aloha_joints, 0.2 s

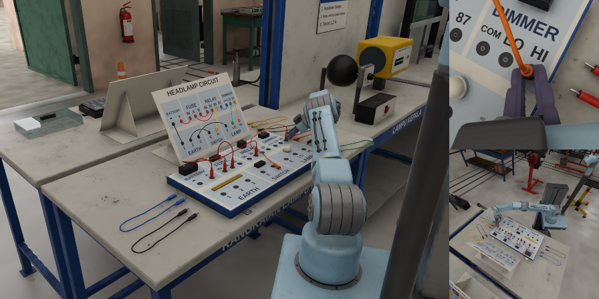R joints 79 71 -23 44 37 101 -146, 248 -685 25, 71 10 -69, 13 -99 0, 10. Torso joints 516. Base. Camera 112 801 666, 24 -87 -43, -96 -27 0
[1.370, 1.238, -0.393, 0.772, 0.642, 1.759, -2.542, 0.15, 0.516, 0.000, 0.000, 0.000]

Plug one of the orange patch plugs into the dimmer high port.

[1.371, 1.256, -0.391, 0.764, 0.645, 1.748, -2.540, 0.00, 0.515, 0.000, 0.000, 0.000]
